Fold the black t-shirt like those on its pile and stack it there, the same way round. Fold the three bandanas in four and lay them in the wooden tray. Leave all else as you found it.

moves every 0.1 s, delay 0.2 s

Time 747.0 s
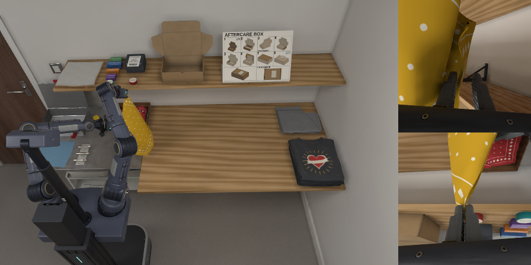C549 R388779568516576563401513509002e407766465 L376836576586529541457500590021e258794521

L499501498
L498503498
L497505499
L497507499
L497509498
L497511498
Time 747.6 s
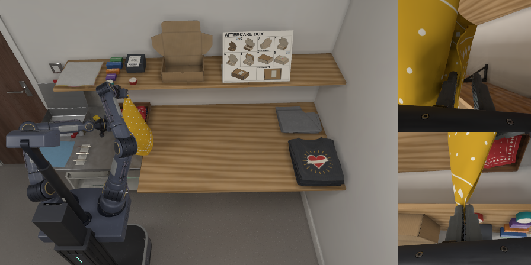C549 R388779568516576563401513509002e407766465 L375838576586529541457500590021e257795521

L496512498
L496512498
L497510498
L497509498
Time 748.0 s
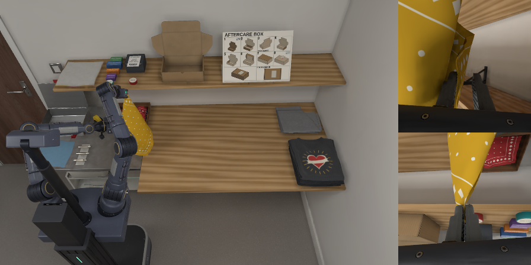C549 R388779568516576563401513509002e407766465 L374843576586529541457500590021e256798522

L498507498
L498504499
L499501499
hold
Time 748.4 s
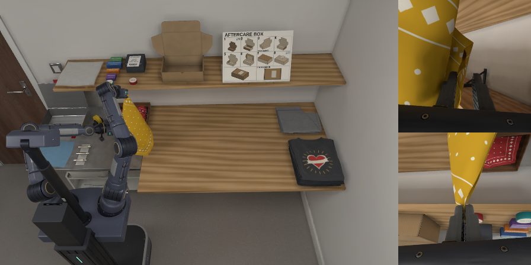C549 R388779568516576563401513509002e407766465 L373847575586529541457500590021e255800524

hold
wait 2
L500501499500500500493
L500502499500500500479
L500502499
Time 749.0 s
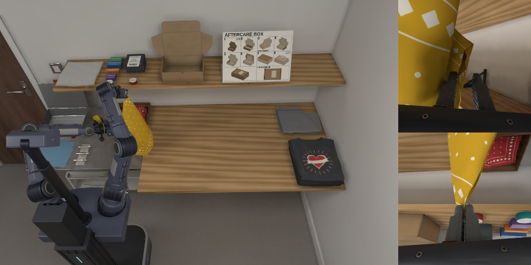C549 R388779568516576563401513509002e407766465 L373847575586529541457500590021e255801524

L499502499
hold
hold
L500499499
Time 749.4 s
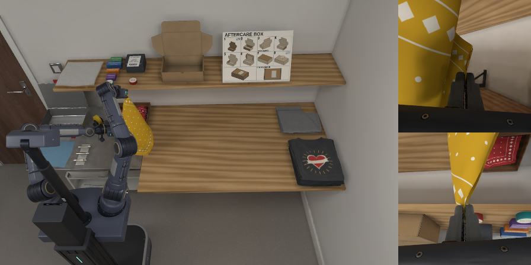C549 R388779568516576563401513509002e407766465 L373849575586529541457500590002e255801524

hold
hold
hold
hold
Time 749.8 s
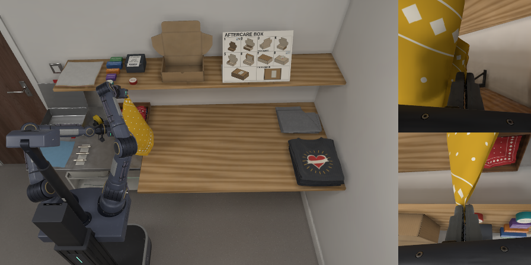C549 R388779568516576563401513509002e407766465 L373849575586529541457500590002e255801524

hold
hold
hold
hold
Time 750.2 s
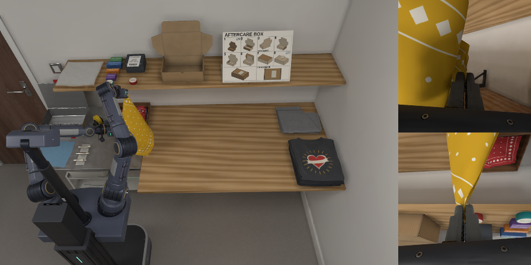C549 R388779568516576563401513509002e407766465 L373849575586529541457500590002e255801524

R500499498500499500500 L497498499501500502500
R501499497500498500500 L494496498503501504500
R503499496500496501500 L491492498504503506500
R504500495501494502500 L488490499506504507500
R505500494501493503500 L485487498507504509500
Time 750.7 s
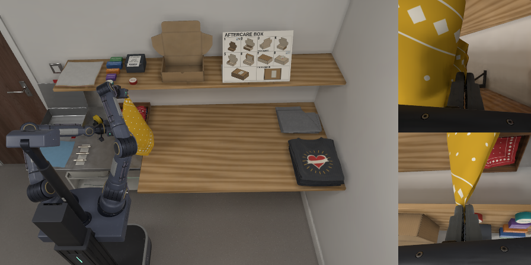C549 R388779567515576563401513508002e407766464 L372848575586531541457497590002e255799523

R506500493501492503500 L483485497508505511500
R506500493500491503500 L482483497509506512500
R505501493500491503500 L482484498509506511500
R504501494500491503500 L483483498509505511500
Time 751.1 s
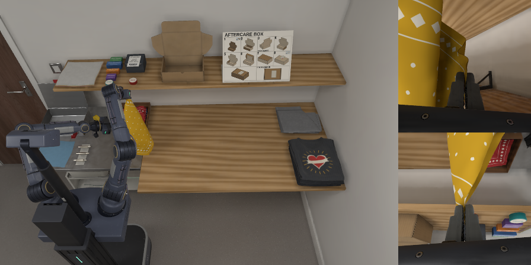C549 R390779566506576565400510498002e407765458 L366843575584538539464483592002e251795518

R504502493501491503500 L483482498509505512500
R504502493501491503500 L484482497508505512500
R503502492500490503500 L484482497508506511500
R502502493500490503500 L485481497509506511500
